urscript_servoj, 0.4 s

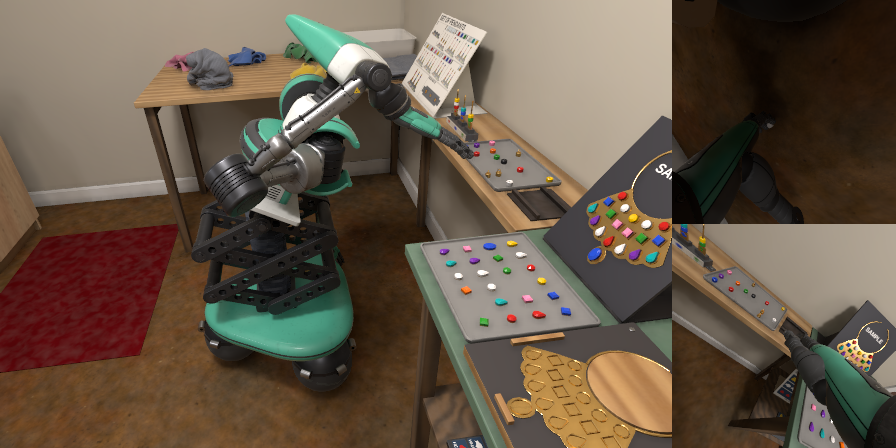R joints 109 135 -31 132 127 -82 12, 342 -377 921, 0 1 -100, 100 0 0, 30, tips 55 104 74, 27 143 97, 5 153 102, -18 145 97, -40 123 85. L joints 32 15 -89 7 -30 -18 61, 178 451 72, -19 80 -57, -55 40 74, 96, tips 15 36 107, 22 -130 107, 3 -131 108, -13 -131 105, -31 -125 83. Torso joints 10. Base. Camera 72 -1206 1334, 9 83 -55, 99 -13 -4
servoj([1.8944, 2.3591, -0.5334, 2.3038, 2.2241, -1.4396, 0.2109]) # right
rq_move(177) # right
set_thumb([0.055, 0.104, 0.074]) # right
set_index([0.027, 0.143, 0.097]) # right
set_middle([0.005, 0.153, 0.102]) # right
set_ring([-0.018, 0.145, 0.097]) # right
set_little([-0.040, 0.123, 0.085]) # right
servoj([0.5570, 0.2638, -1.5539, 0.1253, -0.5197, -0.3146, 1.0631]) # left
rq_move(0) # left
set_thumb([0.015, 0.036, 0.107]) # left
set_index([0.022, -0.130, 0.107]) # left
set_middle([0.003, -0.131, 0.108]) # left
set_ring([-0.013, -0.131, 0.105]) # left
set_little([-0.031, -0.125, 0.083]) # left
set_torso([0.010])
set_base([0.000, 0.000, 0.0000])

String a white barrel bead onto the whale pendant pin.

set_middle([0.005, 0.153, 0.101]) # right
set_ring([-0.018, 0.144, 0.098]) # right
servoj([0.5571, 0.2631, -1.5544, 0.1239, -0.5206, -0.3139, 1.0645]) # left
set_thumb([0.016, 0.036, 0.107]) # left
set_index([0.006, -0.128, 0.106]) # left
set_middle([0.018, -0.129, 0.108]) # left
set_base([0.000, 0.000, 0.0005])
